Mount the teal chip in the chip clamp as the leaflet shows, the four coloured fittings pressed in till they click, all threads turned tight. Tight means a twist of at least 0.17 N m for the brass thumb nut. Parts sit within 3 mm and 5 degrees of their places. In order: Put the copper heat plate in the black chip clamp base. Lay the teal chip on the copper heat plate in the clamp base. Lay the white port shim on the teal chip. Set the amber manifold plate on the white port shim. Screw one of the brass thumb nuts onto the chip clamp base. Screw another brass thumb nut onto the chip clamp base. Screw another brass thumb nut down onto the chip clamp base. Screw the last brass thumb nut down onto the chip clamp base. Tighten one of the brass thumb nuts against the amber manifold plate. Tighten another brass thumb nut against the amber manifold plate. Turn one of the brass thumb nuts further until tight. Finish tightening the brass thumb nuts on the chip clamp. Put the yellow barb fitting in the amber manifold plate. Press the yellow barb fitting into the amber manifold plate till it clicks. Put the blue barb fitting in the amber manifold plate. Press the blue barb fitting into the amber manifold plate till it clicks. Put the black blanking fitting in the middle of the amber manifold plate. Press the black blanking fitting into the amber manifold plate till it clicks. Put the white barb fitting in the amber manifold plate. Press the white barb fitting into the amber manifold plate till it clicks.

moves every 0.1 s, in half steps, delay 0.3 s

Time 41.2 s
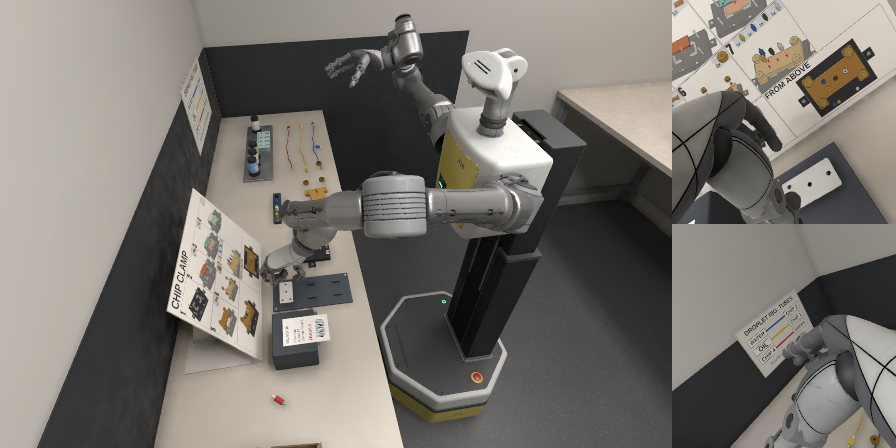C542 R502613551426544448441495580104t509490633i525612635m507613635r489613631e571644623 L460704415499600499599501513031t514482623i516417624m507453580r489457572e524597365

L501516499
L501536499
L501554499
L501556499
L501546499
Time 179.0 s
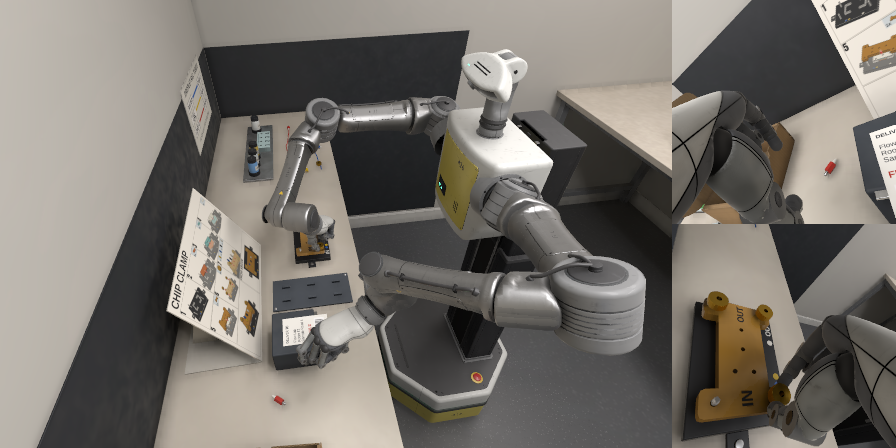C542 R484708454501600499535501594008t516534631i517569634m507548568r489546560e489628506 L489686347471594484583533544034t514484625i516414627m507453580r489457571e586602322

R501498504500390503500t502508498
R501498504500390503500i501494499
R501498504500390503500
R501498504501398501500
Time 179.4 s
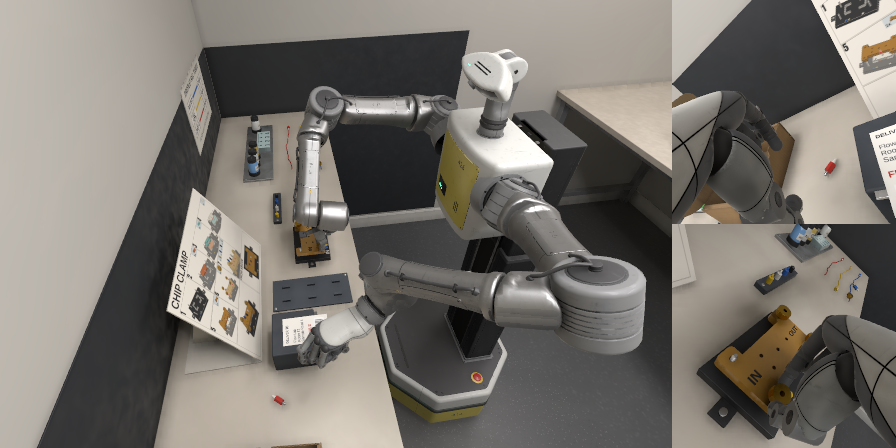C542 R484709454501600500459501591008t516535631i516569634m507548568r489546560e491618504 L489686347471594484583533544034t514484625i516414627m507453580r489457571e586602322

R501498504500414500500
R500500503500440500500i501494498
Rt502509497
R500498503499492501500i501494498
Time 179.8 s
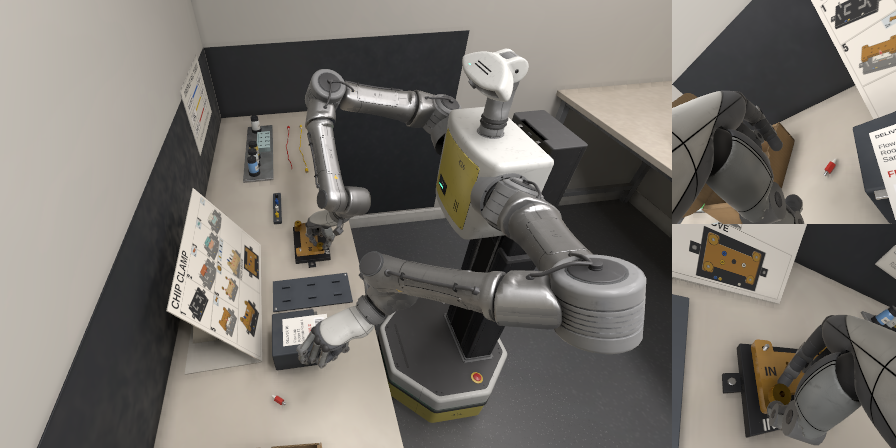C542 R484708454500600500408500540008t516535631i517569634m507548568r489546560e492609511 L489686347471594484583533544034t514484625i516414627m507453580r489457571e586602322

hold
Ri501493498
Rt501517496i503484495m500499511r500497510
Rt504535485i507465483m500499508r500498507
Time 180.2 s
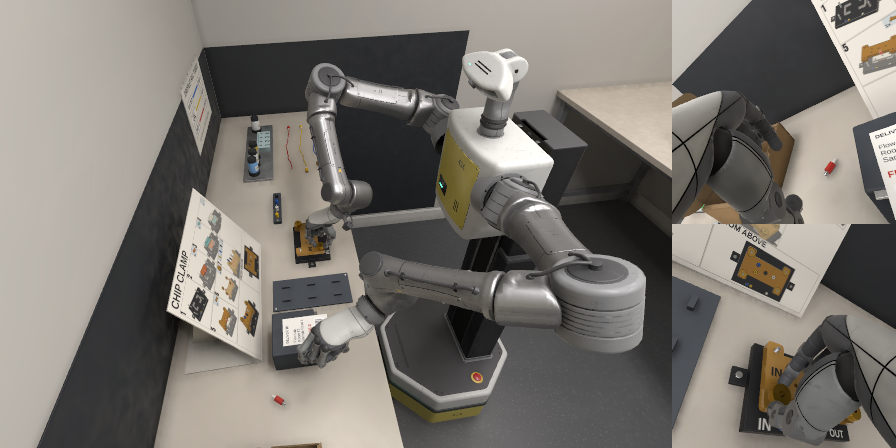C542 R484708454500600500402500522008t516535631i517569634m507548568r489546560e492607516 L489686347471594484583533544034t514484625i516414627m507453580r489457571e586602322

Rt507549471i510453469m500500503r500500502
Rt507549470m500500497r500500497
R500500503500504500500t508550469i511453469m500500497r500500497
R500500503500514500500t507549469m500500497r500501497
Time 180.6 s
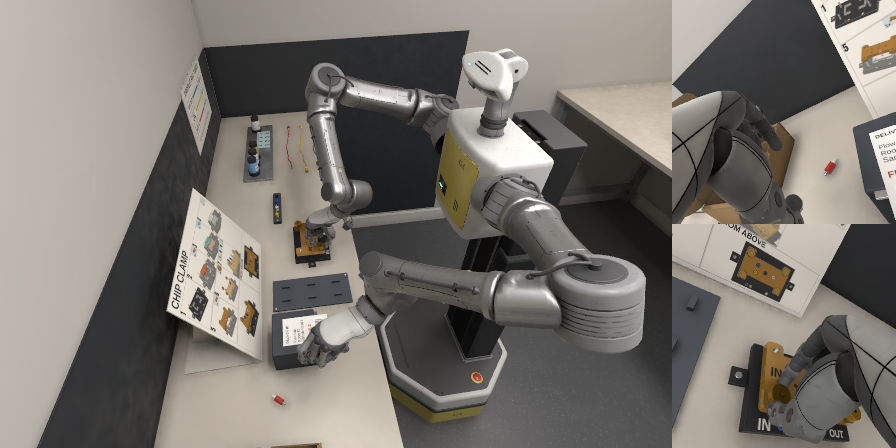C542 R484708454500600500402500522006t516535632i517567634m507547576r489544567e492607516 L489686347471594484583533544034t514484625i516414627m507453580r489457571e586602322

R498500504499532501500t507548469m500500497r500501497
R498500504500554503500t507547470i511450468m500500497
R498500504501568501500t507547470m500501497r500501498
R498500504500574500500t507547470e500526459
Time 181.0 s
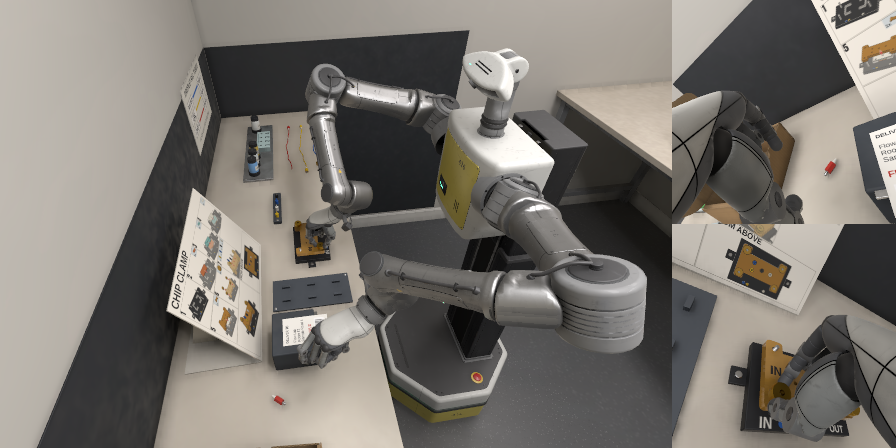C542 R485708454501600500403501525004t517538632i517569633m507547572r489545563e492607515 L489686347470594484583533544034t514484625i516414627m507453580r489457571e586602322

R497500506500576500500t507546470
R498500507500576500500t507546470
R500500506500558500500t507546470
R500500506501530501500t507546470i511450467
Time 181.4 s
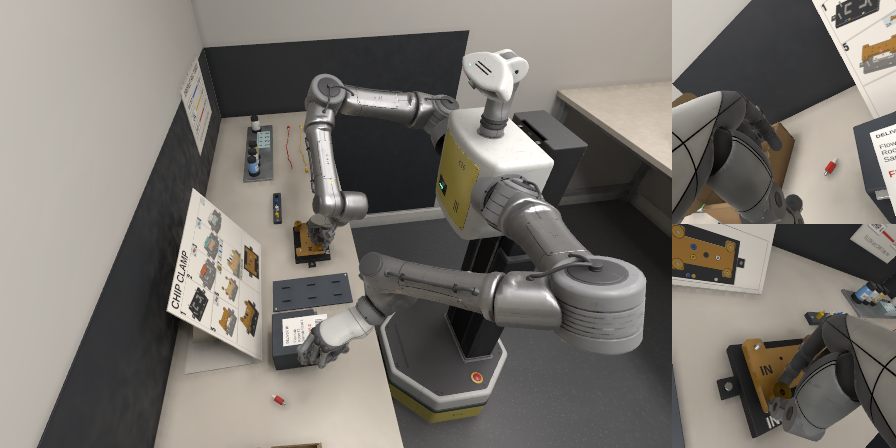C542 R485708454500600499427501568005t517538632i517569634m507548568r489546560e492611508 L489686347471594484583533544034t514484625i516414627m507453580r489457571e586602322

R501498507501510501500t507546470
Rt507546470
Rt507546470
R500500508500506500500t507546471
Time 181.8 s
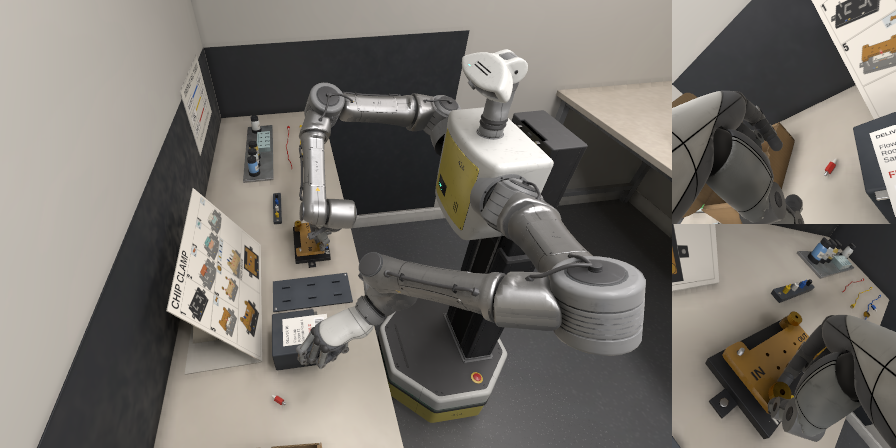C542 R484708454500600500453500588005t517538632i517569633m507548568r489546560e491616504 L489686347471594484583533544034t514484625i516414627m507453580r489457571e586602322

R500500508500516500500t507546471
R501498507499532501500t507546470i511450468
R501498507500554503500t507547470
R501500507501568501500t507546470
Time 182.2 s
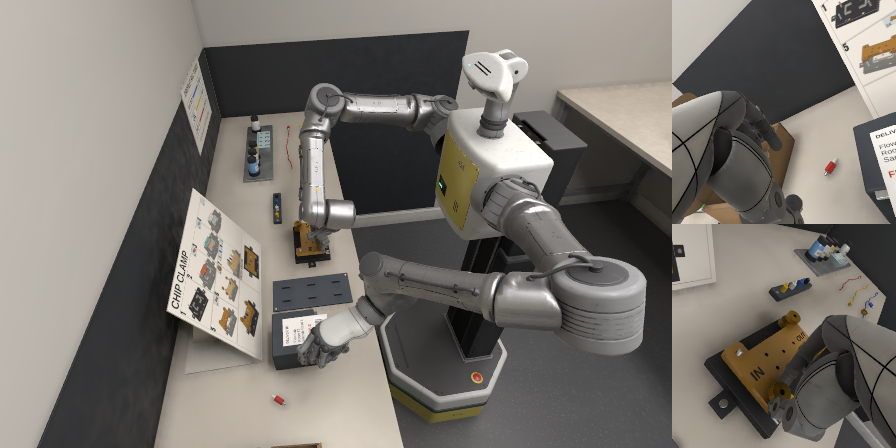C542 R484708454501600500455500589005t517538632i517569633m507548568r489546560e491616504 L489686347471594484583533544034t514484625i516414627m507453580r489457571e586602322

R501500507500574500500t507546470e496530493
R503500506500574500500t507546470e500512492
R504498507500574500500t507546470
R504498507500560500500t507546470
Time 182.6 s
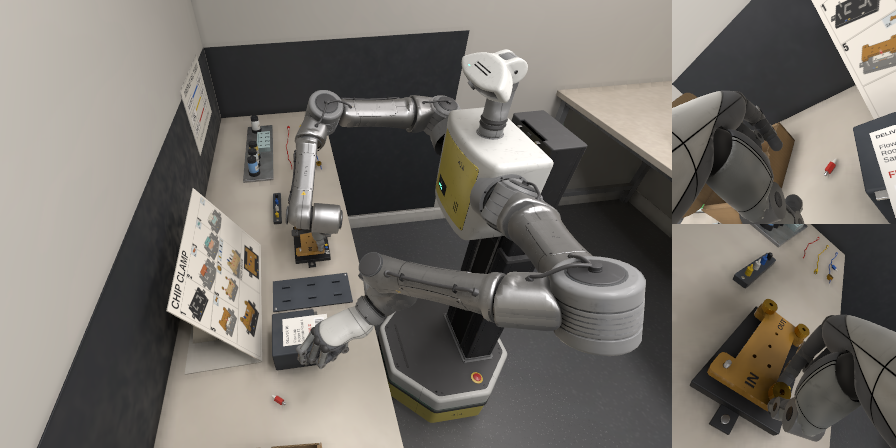C542 R484708453500600500493500600005t517538632i517569633m507548568r489546560e491621503 L489686347471594484583533544034t514484625i516414627m507453580r489457571e586602322

R504498507500532500500t507546470
Rt507546470
Rt507546470
Rt507547470
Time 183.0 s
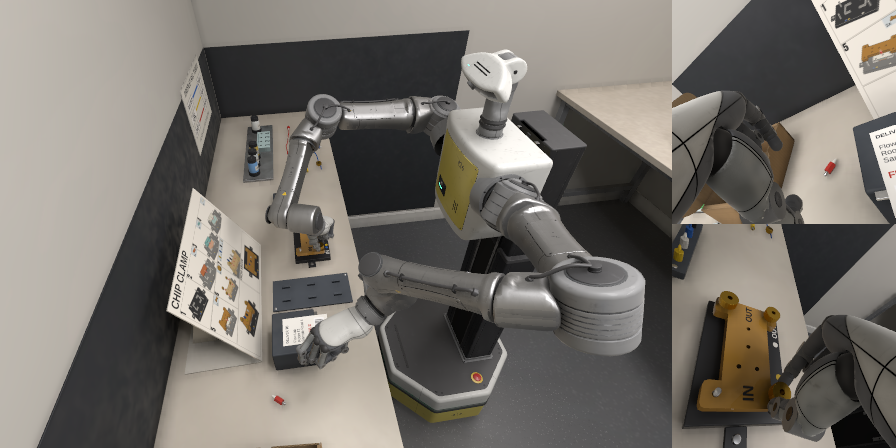C542 R484708453500600499537500593005t517538632i517569633m507548568r489546560e490624504 L488686347471594484583533544034t514484625i516414627m507453580r489457571e586602322

R505498506501506501500t507546470
R505498506501516501500t507546470
R505498506500532500500t507546470
R505498506500552500500t507546470
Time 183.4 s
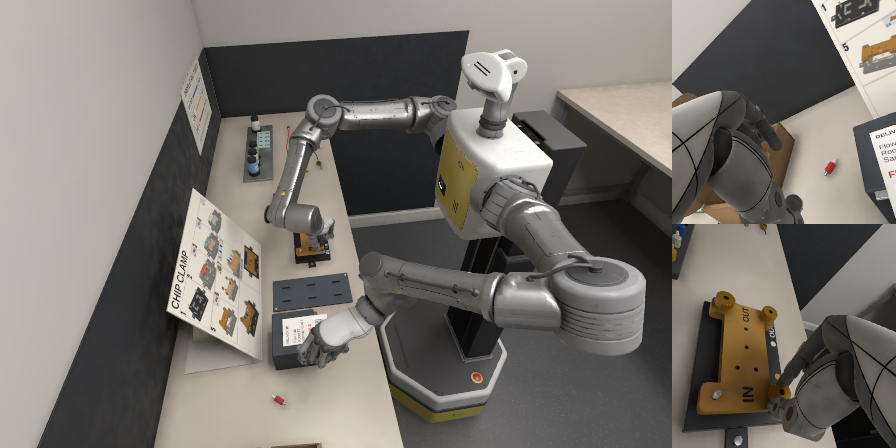C542 R484708453500600499538501592005t517538632i517569633m507548568r489546560e490624504 L489686347471594484583533544034t514484625i516414627m507453580r489457571e586602322

R505498506500566500500t507546470
R507498504500570500500t507547470e493520528
R507498504500572500500t507547470
R507498504500572500500t507546470
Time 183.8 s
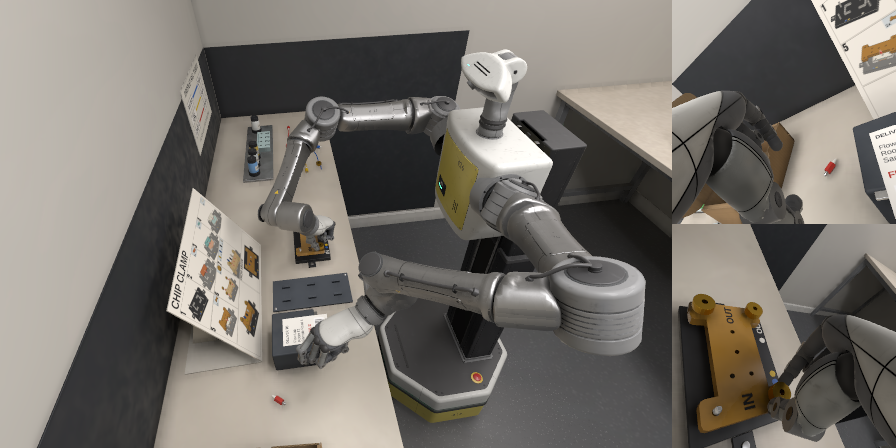C542 R484708454500600500562500579005t517538632i517569633m507548568r489546560e489627506 L489686347471594484583533544034t514484625i516414627m507453580r489457571e586602322

R507498504500556500500t507547470
R507498502501530499500t507547470
Rt506547470
R507498502500502500500t506547470
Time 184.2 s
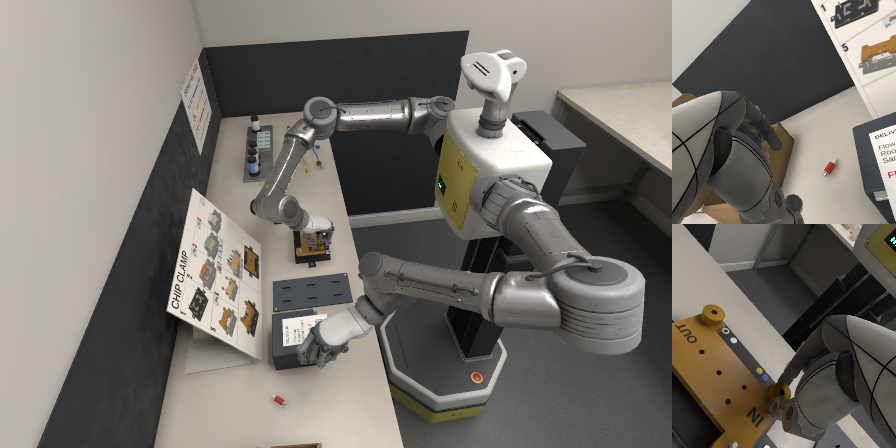C542 R483709454499600500589501545005t517538632i517569633m507548568r489546560e488630514 L489686347471594484583533544034t514484625i516414627m507453580r489457571e586602322

Rt506546470
Rt506546470
R507498502500506500500t506547470i511450468
R507498502500514500500t506547470
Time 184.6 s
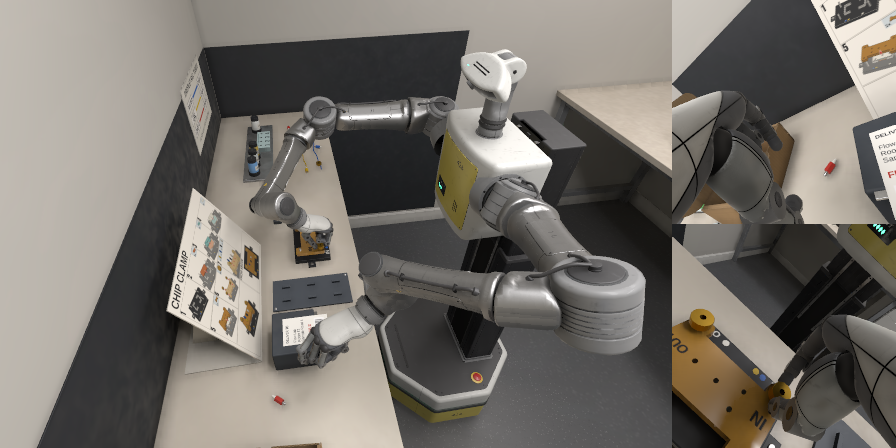C542 R483708454500600500594500533005t517538632i517569633m507548568r489546560e487631517 L489686347471594484583533544034t514484625i516414627m507453580r489457571e586602322

R507498502500532500500t506547470
R507498502500554500500t506547470
R507498502500568500500t506547470
R507498502500574500500t506547470
